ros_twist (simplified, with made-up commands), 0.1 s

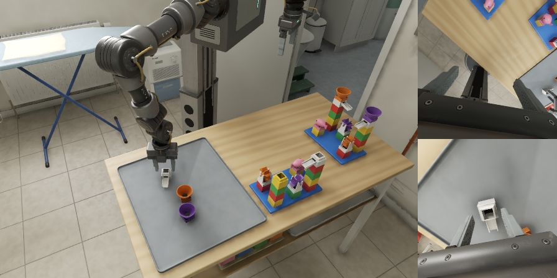R 88 -558 61, 0 0 -100, 84 54 0, 54. L 316 -12 412, 0 0 -100, 0 -100 0, 110. Base. Camera 657 -1144 953, -39 62 -68, 85 53 1

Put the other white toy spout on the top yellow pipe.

right_twist: {linear: {x: 0.002, y: 0.007, z: -0.058}, angular: {x: -0.04, y: 0.02, z: 0.04}}
right_gripper: {position: 0.054}
left_twist: {linear: {x: 0.000, y: 0.000, z: 0.000}, angular: {x: 0.00, y: 0.00, z: 0.00}}
left_gripper: {position: 0.110}
cmd_vel: {linear: {x: 0.000, y: 0.000}, angular: {z: 0.00}}
